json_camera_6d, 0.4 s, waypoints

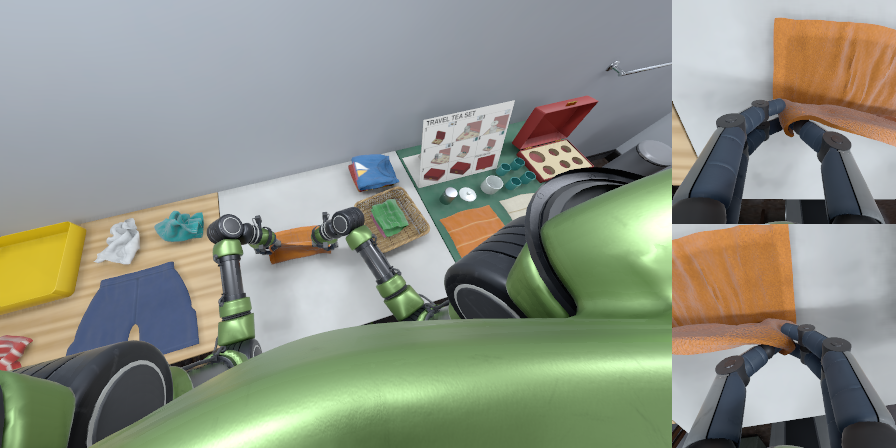R -39 82 863, -2 38 92, 99 -9 5, 0, tips 0 -6 145, 12 5 146, -12 7 147. L -244 94 854, -1 40 92, 98 -18 9, 0, tips 0 6 146, 12 -7 147, -12 -5 146. Base. Camera 1682, 0 -44 -90
{"right": {"position": [-0.039, 0.082, 0.863], "rotation": [-0.099, -0.921, 0.376, 0.995, -0.085, 0.053], "gripper": 0.000, "thumb": [0.000, -0.006, 0.145], "index": [0.012, 0.005, 0.146], "middle": [-0.012, 0.007, 0.147]}, "left": {"position": [-0.244, 0.094, 0.854], "rotation": [-0.198, -0.899, 0.390, 0.980, -0.177, 0.089], "gripper": 0.000, "thumb": [0.000, 0.006, 0.146], "index": [0.012, -0.007, 0.147], "middle": [-0.012, -0.005, 0.146]}, "base": [0.000, 0.000, 0.000]}

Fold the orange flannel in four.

{"right": {"position": [-0.041, 0.069, 0.892], "rotation": [-0.087, -0.874, 0.477, 0.996, -0.083, 0.030], "gripper": 0.000, "thumb": [0.000, 0.022, 0.127], "index": [0.012, -0.016, 0.134], "middle": [-0.012, -0.016, 0.135]}, "left": {"position": [-0.250, 0.077, 0.883], "rotation": [-0.178, -0.864, 0.471, 0.984, -0.161, 0.077], "gripper": 0.000, "thumb": [0.000, -0.024, 0.127], "index": [0.012, 0.018, 0.134], "middle": [-0.012, 0.016, 0.134]}, "base": [0.000, 0.000, 0.000]}
